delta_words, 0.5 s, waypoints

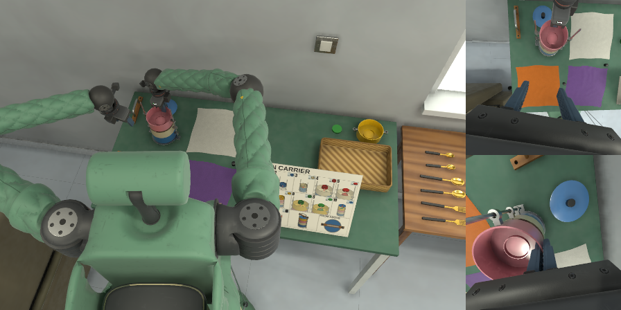R -389 1537 1171, 0 100 0, 29 0 96, 3. L -489 1324 956, 10 97 23, 92 0 -39, 56. Base. Camera 1672, -4 86 51, 100 5 0

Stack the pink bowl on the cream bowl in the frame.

R down 8 tipaway 0 close 3 L right 0 B500500500
